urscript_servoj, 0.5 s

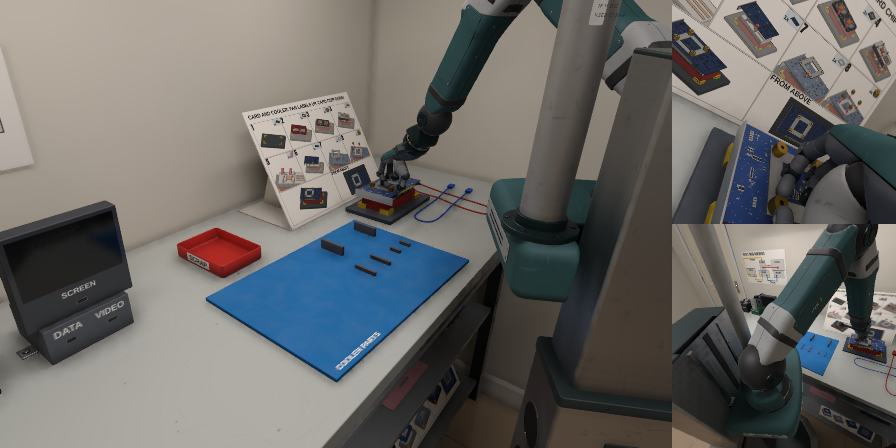R joints -39 43 110 -10 0, 494 371 67, 1 0 -100, 78 63 1, 1, tips 14 35 106, 21 57 109, 7 44 70. Torso joints 715. Base. Camera -591 344 478, 89 14 -43, 16 -99 2
servoj([-0.6809, 0.7477, 1.9121, -0.1726, -0.0011])
rq_move(253)
set_thumb([0.014, 0.035, 0.106])
set_index([0.021, 0.057, 0.109])
set_middle([0.007, 0.044, 0.070])
set_torso([0.715])
set_base([0.000, 0.000, 0.0000])

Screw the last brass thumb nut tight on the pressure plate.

servoj([-0.6799, 0.7499, 1.9114, -0.1737, -0.0015])
rq_move(242)
set_thumb([0.019, 0.032, 0.105])
set_index([0.017, 0.062, 0.107])
set_middle([0.007, 0.044, 0.069])
set_base([0.000, 0.000, 0.0001])
